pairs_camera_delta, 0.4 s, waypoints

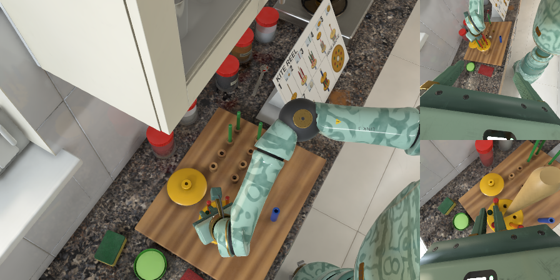R -6 191 1101, -27 -9 96, 87 -44 21, 16. L 61 415 700, 6 -35 94, 85 52 14, 110. Camera 1325, -3 -47 -88

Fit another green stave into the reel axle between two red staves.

R: position x=+1 y=-3 z=-7 | L: position x=+0 y=+0 z=+0
